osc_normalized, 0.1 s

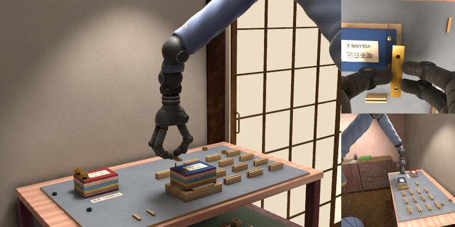R 605 -620 143, 1 0 -100, 74 67 1, 10, tips 0 -19 159, 15 14 161, -15 14 161. Base. Camera 377 673 552, 17 -97 -20, -99 -17 -2

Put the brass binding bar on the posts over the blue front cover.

[-0.041, 0.011, -0.025, -0.003, -0.002, 0.006, 1.00, 0.000, 0.000, 0.000, 0.000, 0.000, 0.000, 0.000, 0.000, 0.000, 0.001, 0.000, 0.001]
